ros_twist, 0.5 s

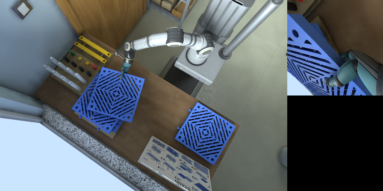R 478 -336 106, 96 28 1, 1 0 -100, 45, tips 12 11 104, 18 68 105, 3 68 105. Base. Camera 714 -8 1264, -18 -12 -98, -54 84 -1

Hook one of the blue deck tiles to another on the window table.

twist: {linear: {x: -0.007, y: -0.001, z: 0.002}, angular: {x: 0.00, y: 0.00, z: 0.00}}
gripper: {position: 0.045}
thumb: {thumb_x: 0.000, thumb_y: 0.000, thumb_z: 0.000}
index: {index_x: 0.000, index_y: 0.000, index_z: 0.000}
middle: {middle_x: 0.000, middle_y: 0.000, middle_z: 0.000}
cmd_vel: {linear: {x: 0.000, y: 0.000}, angular: {z: 0.000}}
